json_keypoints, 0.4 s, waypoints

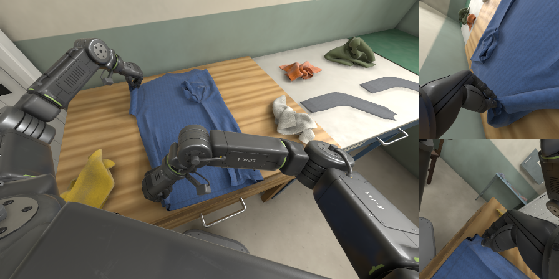R 213 176 193, -5 7 -100, -60 80 9, 0, tips 13 33 105, 18 43 106, 3 41 106, -11 38 103, -23 39 91. L 604 457 218, 18 31 -93, -68 72 11, 0, tips 12 -31 105, 18 -42 105, 2 -39 105, -10 -38 102, -24 -40 92. Base. Head 14 54. Camera 124 21 637, 56 14 -82, 25 -97 0
{"right": {"points": [219.7, 168.2, 312.8, 219.4, 168.4, 192.3, 207.4, 184.3, 194.0], "thumb": [13.0, 32.6, 104.7], "index": [18.0, 42.8, 105.7], "middle": [3.4, 40.7, 106.2], "ring": [-10.6, 37.9, 102.5], "little": [-22.8, 39.5, 91.3]}, "left": {"points": [582.0, 419.0, 329.5, 597.2, 464.0, 218.8, 610.8, 449.5, 216.6], "thumb": [12.2, -31.3, 105.1], "index": [18.3, -42.0, 105.5], "middle": [2.1, -38.8, 104.6], "ring": [-10.3, -37.7, 102.4], "little": [-23.6, -39.8, 92.1]}, "base": [0.0, 0.0, 0.000], "head": [0.251, 0.951]}

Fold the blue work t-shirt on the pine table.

{"right": {"points": [234.2, 146.9, 323.9, 228.2, 153.9, 203.8, 215.9, 169.4, 207.0], "thumb": [17.6, 66.7, 85.1], "index": [15.4, 22.6, 95.2], "middle": [4.4, 29.7, 100.0], "ring": [-10.5, 38.6, 102.5], "little": [-22.6, 39.3, 91.3]}, "left": {"points": [610.2, 362.8, 326.2, 623.4, 418.3, 220.2, 638.0, 404.5, 216.7], "thumb": [17.7, -66.8, 85.3], "index": [14.8, -20.8, 94.0], "middle": [4.9, -30.2, 99.4], "little": [-23.4, -40.5, 92.0]}}
